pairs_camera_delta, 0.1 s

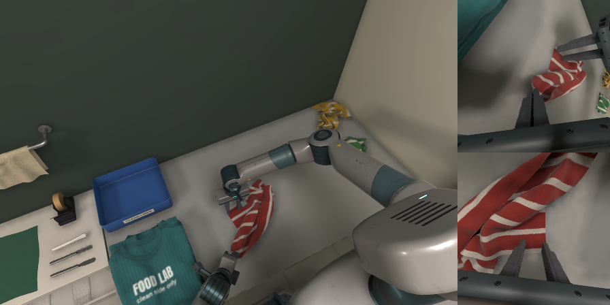R 20 244 1193, 4 61 79, -93 30 -19, 38. L 24 393 1044, 26 -5 97, 28 -95 -12, 2. Base. Camera 1119, -4 -61 -79

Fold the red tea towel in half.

R: position x=+2 y=+2 z=+4 | L: position x=+0 y=+0 z=+0 rotation rx=+0.0 ry=-0.1 rz=-0.1 grip=-2 | base forward=+0 left=+0 turn_left=+0.0
